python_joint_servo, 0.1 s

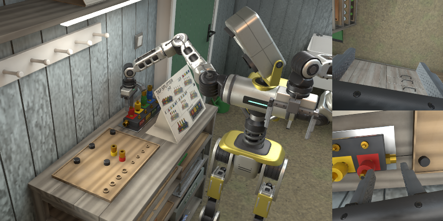R joints 66 136 -106 89 110 -59 28, -5 -659 955, 0 0 -100, 99 13 0, 46. L joints 152 27 -121 88 -38 97 -131, 381 135 1311, 0 0 -100, 0 100 0, 110. Torso joints 477. Base. Camera 1321 154 1857, -78 -35 -51, -44 90 6
right.servo_j([1.152, 2.369, -1.842, 1.560, 1.918, -1.030, 0.489])
right.gripper.move(0.046)
left.servo_j([2.654, 0.474, -2.104, 1.542, -0.662, 1.702, -2.278])
left.gripper.move(0.110)
torso.move(0.477)
base.move(0.000, 0.000, 0.000)

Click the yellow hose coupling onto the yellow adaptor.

right.servo_j([1.114, 2.292, -1.807, 1.646, 1.872, -0.985, 0.610])
